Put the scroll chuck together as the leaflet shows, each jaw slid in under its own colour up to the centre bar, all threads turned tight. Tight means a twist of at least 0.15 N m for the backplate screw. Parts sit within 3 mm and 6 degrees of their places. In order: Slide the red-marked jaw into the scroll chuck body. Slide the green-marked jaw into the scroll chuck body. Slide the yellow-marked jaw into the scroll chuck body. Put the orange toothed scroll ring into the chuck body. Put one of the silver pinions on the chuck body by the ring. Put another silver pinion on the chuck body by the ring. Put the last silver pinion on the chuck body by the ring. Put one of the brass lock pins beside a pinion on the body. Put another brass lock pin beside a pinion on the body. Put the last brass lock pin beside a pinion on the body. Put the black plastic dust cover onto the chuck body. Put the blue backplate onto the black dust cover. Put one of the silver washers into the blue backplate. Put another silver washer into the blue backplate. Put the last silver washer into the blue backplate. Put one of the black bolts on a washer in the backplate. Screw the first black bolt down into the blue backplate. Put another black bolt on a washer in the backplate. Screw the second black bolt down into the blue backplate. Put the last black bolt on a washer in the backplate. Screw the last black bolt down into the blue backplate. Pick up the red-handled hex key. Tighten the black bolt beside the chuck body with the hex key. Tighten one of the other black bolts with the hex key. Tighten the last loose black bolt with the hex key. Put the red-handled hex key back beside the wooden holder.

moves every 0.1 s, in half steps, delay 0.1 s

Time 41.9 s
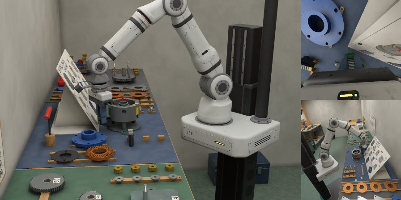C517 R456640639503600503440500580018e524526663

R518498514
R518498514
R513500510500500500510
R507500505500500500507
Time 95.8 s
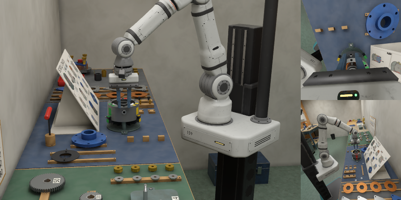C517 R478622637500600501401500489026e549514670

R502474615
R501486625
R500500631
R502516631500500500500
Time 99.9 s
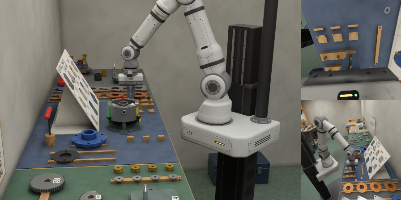C517 R480642715499600500401500488006e540517693

R499468472
R499462445
R497456423
R498448405
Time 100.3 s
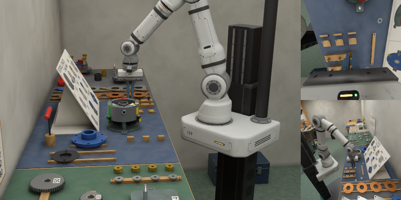C517 R480633705499600501401499488006e548514688

R497444395
R498440389
R498438389
R498442389
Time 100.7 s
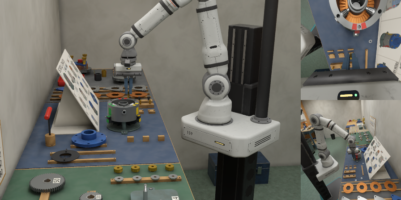C517 R479623687499600501401499488006e555513683

R498446387
R499460381
R497474379498498500500
R496496385
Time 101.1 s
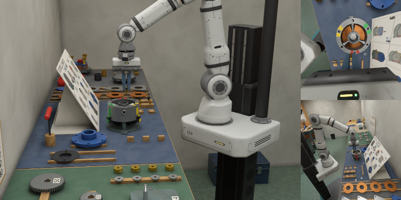C517 R478613660499600501401499488006e559512678

R497510397
R498518415
R498520435
R497516455
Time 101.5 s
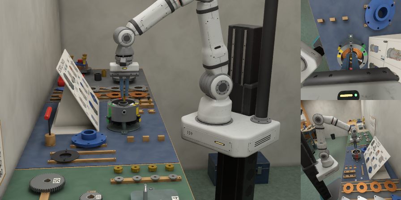C517 R478615644499600500401499487006e555513675

R499510474
R499504488
hold
hold
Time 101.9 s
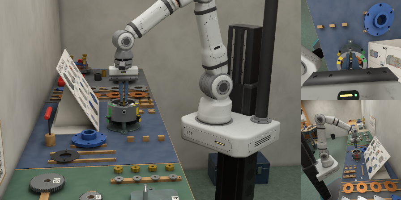C517 R478617639499600500401499487006e552514672

hold
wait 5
R502502500
R502504500
R502506500
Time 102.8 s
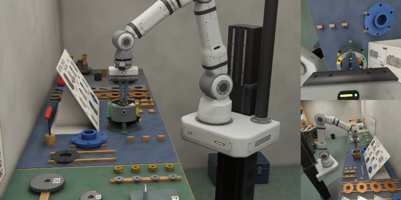C517 R478617639499600500401499487006e552514672

R500508500
R500510500502500500500
R500512500
R500512500
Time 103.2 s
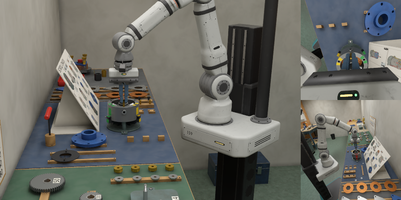C517 R478619639499600500401499487006e551514672

R500510502
R500508500
R500508500
R500508500
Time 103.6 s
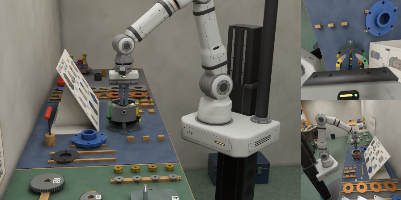C517 R478621639499600501401499487006e550514671

hold
hold
R500502500500500500512
hold
hold
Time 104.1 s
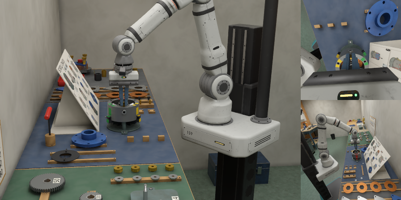C517 R478622639499600500401499487006e550514671

hold
hold
hold
R500492500
R500482500
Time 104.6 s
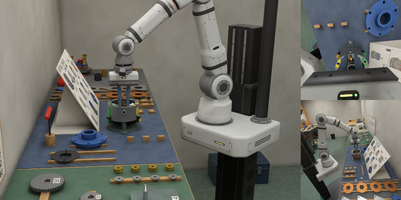C517 R478622639499600501401499487018e550514671

R501472508500502500508
R502470520
R505470543500506500500
R510470570500510500500
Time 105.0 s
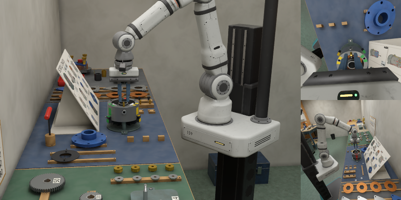C517 R478617641499600501401499488019e552513673

R517474595500514500500
R520484613500516500500
R519498621500518500500
R519516625500518500500
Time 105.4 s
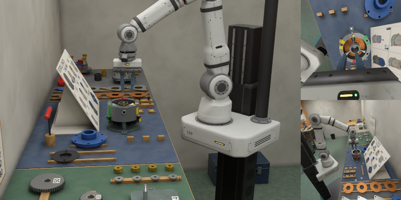C517 R481613658499600500400499497026e561512678

R519532623500516498500
R520542619500516498500
R518550617502518500500
R518552615502518500500
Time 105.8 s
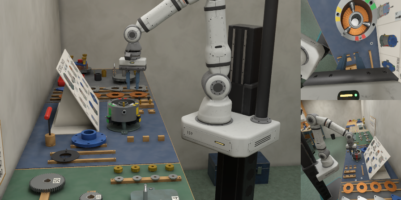C517 R485619686500600499401500510026e564511682

R519552609502516500500
R516550601502514498500
R514544586502510500500
R512536570502506500500
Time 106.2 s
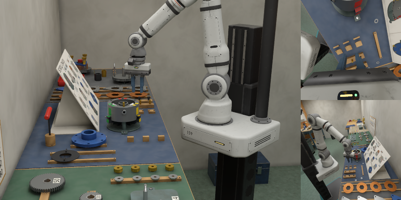C517 R489628704499600499402500520026e559512685

R510526552502504500500
R506518535
R502510518
hold
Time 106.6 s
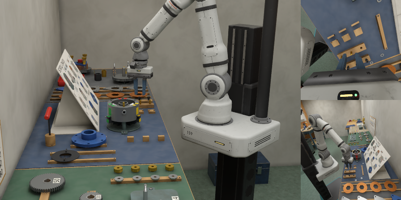C517 R491634716500600500403500523026e554513689

R500500502
R500500500500502500500
hold
hold
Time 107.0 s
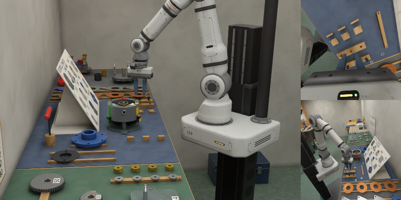C517 R491634717499600500403499524026e554513690

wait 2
R500508500500500500494
R500520500
R500534500
R498538500
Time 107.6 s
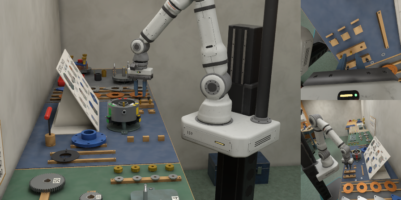C517 R491636717500600500403500524023e552513690

R500534500
R500522500
R500510500
hold
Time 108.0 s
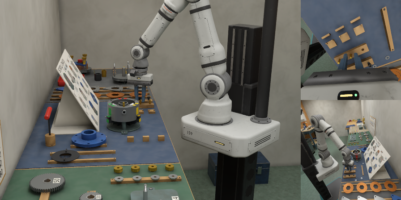C517 R491643717500600500403500524020e547515692

R500500500
R500500500500500500480
hold
hold
hold
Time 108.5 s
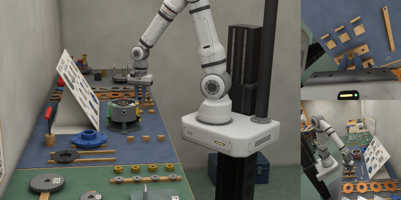C517 R491643717499600500403500524017e547515692

hold
hold
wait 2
R500488500
R500476498
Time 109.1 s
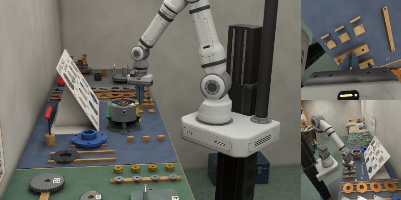C517 R491643717500600500403500524006e547515692

R496468487500502500500
R487468472500504500500
R474458450500510500500
R466448431500514500500
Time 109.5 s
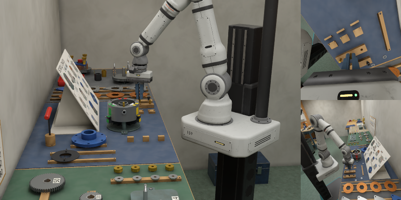C517 R489637713500600500403499526006e552513689

R460438416500518500500
R455434408498520500500
R453430404498520500500
R452432401498520500500
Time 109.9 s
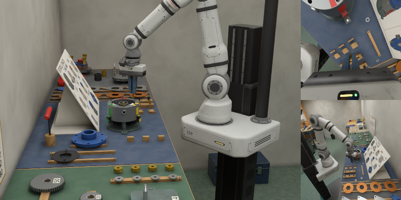C517 R481624696500600501408499538006e556512684

R450442397498520500500
R449456395498520500500
R450480397498518500500
R455500406498516500500
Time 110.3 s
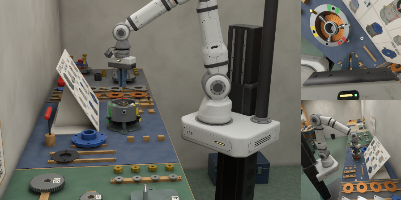C517 R471613676500600500414499551006e552513680

R463516423500512500500
R471520440500508500500
R481518459
R487512476
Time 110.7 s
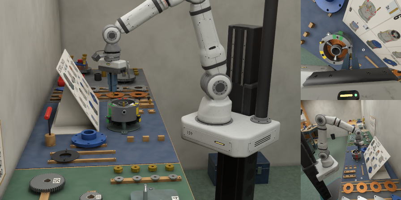C517 R464615662500600501418500557006e545515676

R495506489
hold
R500500500
hold
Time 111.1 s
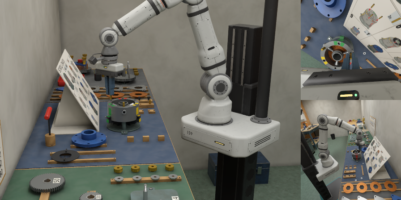C517 R463617659500600500418500557006e543516675

hold
hold
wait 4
R502504500500500502500
R502506500
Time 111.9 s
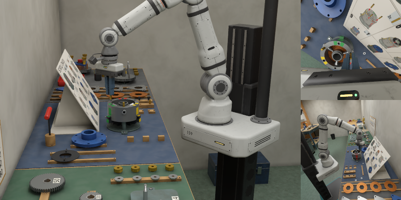C517 R462617659500600500418500557006e543516675

R502510500
R500510500
R500512500
R500510500
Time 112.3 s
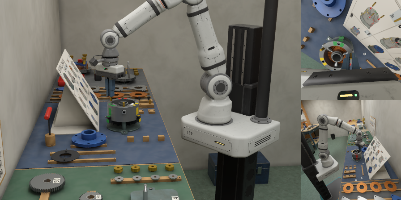C517 R463619659499600500418499557006e543516675

R500512500
R500510500
R500508500
R500506500
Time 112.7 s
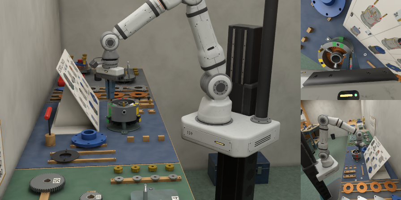C517 R463621659499600500418499557006e541516675

hold
hold
R500502500500500500512
hold
hold
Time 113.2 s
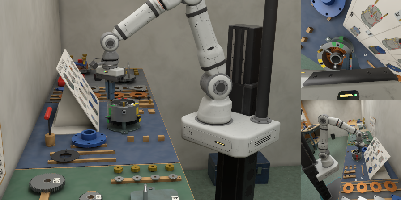C517 R463622659499600500418499557009e541516675

hold
R500496500
R500486500
R502474502500500500508
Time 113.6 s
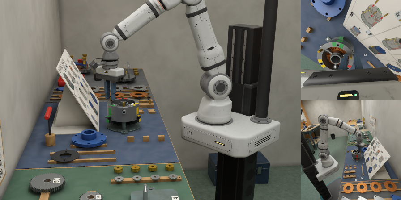C517 R463621659499600500418499557018e542516675

R508468513500496500500
R518468530500488500500
R536468555500480500500
R551470579500472500500
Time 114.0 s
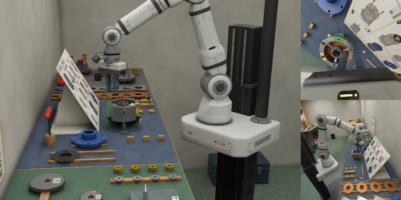C517 R465615663499600500415499552026e545515676

R565484597500466500500
R571502608500462500500
R571524608500460500500
R569542607502460498500
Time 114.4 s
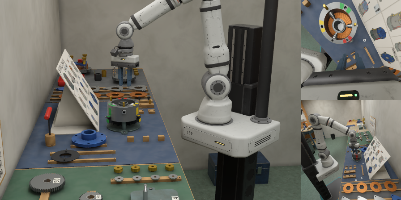C517 R478613682499600499405499531026e559512681

R570554605502460498500
R568560601502462498500
R563558594502466500500
R556554584502470500500
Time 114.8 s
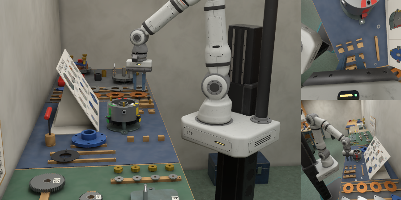C517 R492624702499600499400499504026e565511683

R546546570502478498500
R537536557502484498500
R523526539502490500500
R515516524
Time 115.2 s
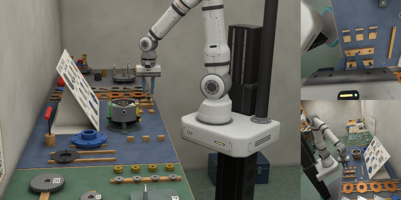C517 R501633716500600500401500490026e563511686

R509508511500498500500
hold
hold
hold
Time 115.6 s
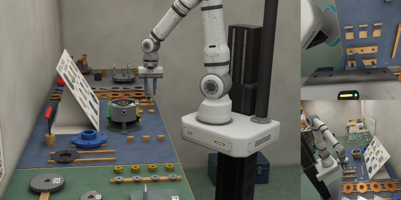C517 R502634718499600500401499488026e562512687

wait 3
R498508500500500500494
R498518500
R500532502
R502538502
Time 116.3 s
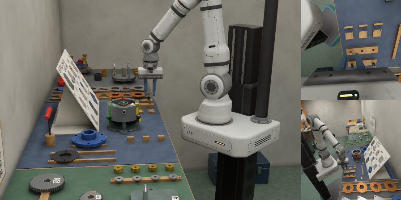C517 R502636718499600500401499488022e560512688

R500534500
R500522500
R500510500
hold
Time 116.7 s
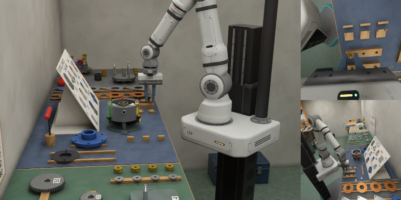C517 R502642718500600500401500488020e555513691

hold
R500500498500500500480
hold
R500500500
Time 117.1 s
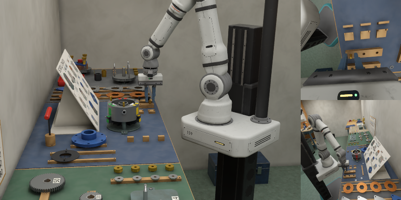C517 R502643718499600500401499488018e555513691

hold
hold
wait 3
R500486500
R498474498
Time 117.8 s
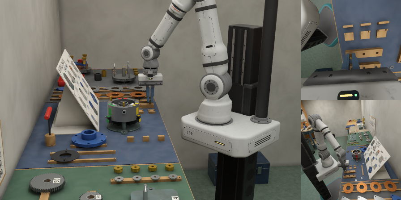C517 R502643718499600500401499488006e555513691

R496462485502492500500
R492456469500484500500
R487442444500474500500
R481430423500466500500
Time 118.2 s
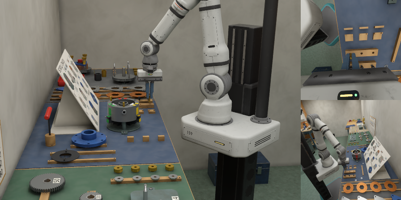C517 R501636715499600500401500483006e561512687

R476426402500458500500
R471428392498454500500
R470438383496452500500
R471452377496452500500
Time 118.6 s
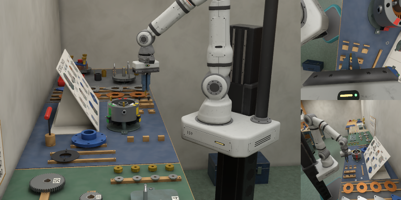C517 R497622697499600501410500457006e572511682

R471472379498456500500
R473490390498462500500
R477502408498472500500
R481510427498482500500
